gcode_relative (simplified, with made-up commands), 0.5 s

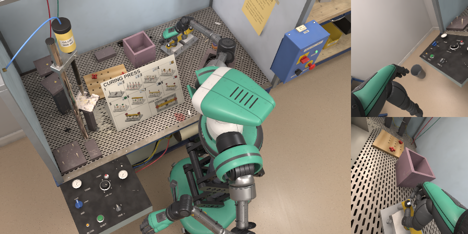R 90 -760 77, 0 0 -100, 96 -27 0, 17, tips 17 25 107, 17 69 108, 6 44 73, -10 39 63, -21 39 57. L 410 314 254, 0 0 -100, -100 0 0, 96, tips 15 12 123, 21 -106 124, 4 -106 125, -13 -107 122, -28 -104 102. Base. Camera 490 709 1758, -16 -49 -86, -97 25 4

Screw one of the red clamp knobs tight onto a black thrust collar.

T1 G91 G1 X0.1 Y0.0 Z22.6 A0.0 B0.0 C0.0 S16.4
T1 M100 (ring) 0.1 1.0 2.3
T1 M100 (little) -0.3 -0.1 2.1
